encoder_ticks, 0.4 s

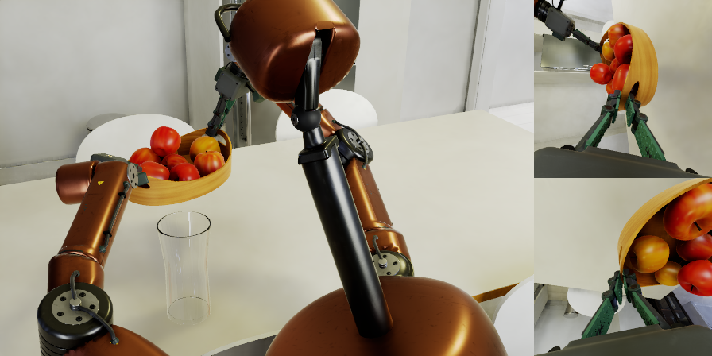R joints 104 89 -41 59 84 -102 1, 735 -680 998, 44 0 -90, 8 100 3, 4. L joints 124 22 -67 64 110 -34 69, 781 -362 994, 19 -91 -36, 9 38 -92, 14. Torso joints 95. Camera 4 773 1618, 34 -84 -43, -93 -37 0
3231,3062,1576,2720,3005,893,2058,4,3460,2294,1282,2781,3304,1661,2829,14,95

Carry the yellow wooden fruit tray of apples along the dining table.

3087,3086,1551,2840,3068,1048,2167,0,3352,2227,1388,2629,3345,1588,2585,0,94
